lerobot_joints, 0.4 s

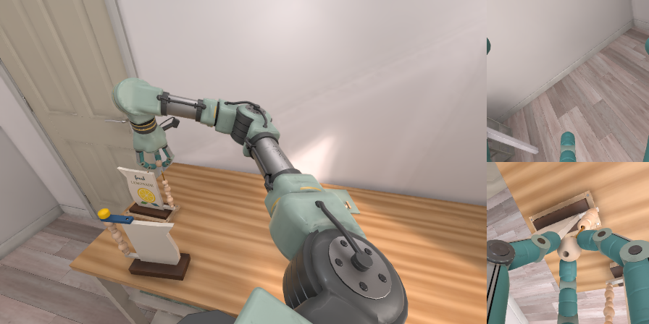R joints 100 47 -82 89 121 -125 -62, 589 -340 1041, 27 -19 -95, -78 54 -33, 20, tips 0 -17 146, 16 9 146, -16 9 146. L joints 4 70 63 133 -137 106 -95, 379 488 1233, 97 4 -25, 6 -100 4, 142, tips 0 82 147, 71 -41 147, -71 -41 147. Torso joints 317. Base. Head -56 33. Camera 74 -73 1373, 47 -70 -54, -83 -56 0
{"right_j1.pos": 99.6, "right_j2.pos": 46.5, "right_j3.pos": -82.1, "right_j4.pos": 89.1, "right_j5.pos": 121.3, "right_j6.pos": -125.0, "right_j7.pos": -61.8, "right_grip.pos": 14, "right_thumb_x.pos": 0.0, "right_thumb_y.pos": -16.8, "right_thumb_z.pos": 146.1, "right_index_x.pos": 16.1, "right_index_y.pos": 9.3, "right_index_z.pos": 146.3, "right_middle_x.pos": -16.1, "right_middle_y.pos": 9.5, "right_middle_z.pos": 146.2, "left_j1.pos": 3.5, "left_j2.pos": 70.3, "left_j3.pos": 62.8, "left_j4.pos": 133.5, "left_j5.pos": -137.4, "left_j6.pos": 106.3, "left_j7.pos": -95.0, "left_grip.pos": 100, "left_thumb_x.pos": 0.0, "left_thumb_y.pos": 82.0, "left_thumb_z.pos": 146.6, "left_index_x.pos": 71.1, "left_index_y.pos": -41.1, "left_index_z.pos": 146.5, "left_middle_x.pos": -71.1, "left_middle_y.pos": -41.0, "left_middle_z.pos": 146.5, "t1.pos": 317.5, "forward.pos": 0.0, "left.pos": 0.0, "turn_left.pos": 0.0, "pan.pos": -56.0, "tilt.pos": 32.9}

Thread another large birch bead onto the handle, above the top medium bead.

{"right_j1.pos": 98.7, "right_j2.pos": 46.9, "right_j3.pos": -81.8, "right_j4.pos": 89.7, "right_j5.pos": 120.3, "right_j6.pos": -124.3, "right_j7.pos": -62.0, "right_grip.pos": 4, "right_thumb_x.pos": 0.0, "right_thumb_y.pos": -14.4, "right_thumb_z.pos": 145.0, "right_index_x.pos": 11.3, "right_index_y.pos": 7.8, "right_index_z.pos": 144.7, "right_middle_x.pos": -11.8, "right_middle_y.pos": 6.6, "right_middle_z.pos": 144.1, "left_j1.pos": 3.6, "left_j2.pos": 70.3, "left_j3.pos": 62.7, "left_j4.pos": 133.5, "left_j5.pos": -137.4, "left_j6.pos": 106.3, "left_j7.pos": -95.0, "left_grip.pos": 100, "left_thumb_x.pos": 0.0, "left_thumb_y.pos": 82.0, "left_thumb_z.pos": 146.6, "left_index_x.pos": 71.1, "left_index_y.pos": -41.1, "left_index_z.pos": 146.5, "left_middle_x.pos": -71.1, "left_middle_y.pos": -41.0, "left_middle_z.pos": 146.5, "t1.pos": 317.5, "forward.pos": 0.0, "left.pos": -0.1, "turn_left.pos": 0.0, "pan.pos": -56.0, "tilt.pos": 32.9}
